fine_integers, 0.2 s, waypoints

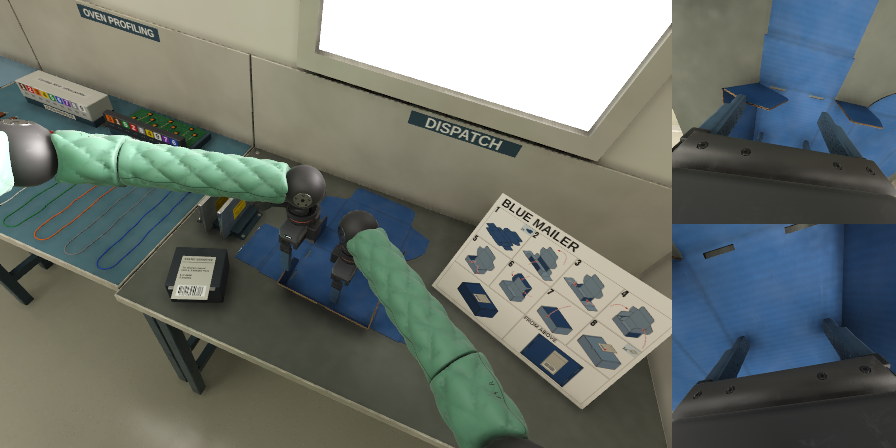R 818 -29 15, 0 0 -100, -99 -11 0, 104. L 778 94 95, -2 -1 -100, 99 11 -2, 101. Base. Camera 321 -195 808, 61 27 -74, 53 -84 13
81845,-2935,1477,-23446,20907,0,10441,77763,9351,9473,-20888,-23367,254,10084,0,0,0

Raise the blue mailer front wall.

81749,-2973,138,-23438,20897,1,10444,79875,9698,8719,-20924,-23447,71,10037,5,2,-4
